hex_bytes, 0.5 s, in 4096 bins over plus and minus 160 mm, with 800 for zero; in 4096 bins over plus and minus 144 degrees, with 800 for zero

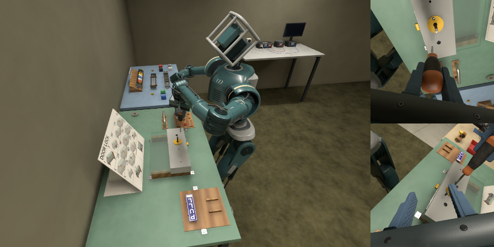R -5 646 1074, 32 53 -79, -62 -52 -59, 56. L -34 607 910, -3 95 30, -94 -13 31, 28. Base. Camera 887, -1 59 81, 100 1 0

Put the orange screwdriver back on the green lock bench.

8129D479E78186F9587D474286B82C80774C54FFFF800800800
